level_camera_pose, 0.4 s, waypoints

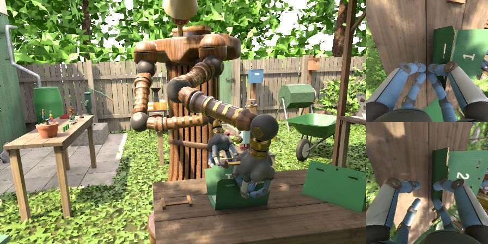R 188 473 1117, 8 76 -65, -63 -46 -62, 54, tips 0 -37 179, 36 1 178, 1 36 178, -37 0 178. L 228 443 834, -5 93 36, -79 -26 55, 16, tips 0 18 179, 18 0 179, 0 -17 179, -18 0 179. Base. Camera 552, -1 21 98, 100 3 0
R547618529508576435437454438054t500500500i500500500m500500500r500500500 L557611458495593536421474555016t500500500i500500500m500500500r500500500 B500500500

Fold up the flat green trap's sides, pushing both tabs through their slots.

R548618521510567426436448444074t500493500i514498501m498514501r493500500 L555616471495593537421474555016m500499500
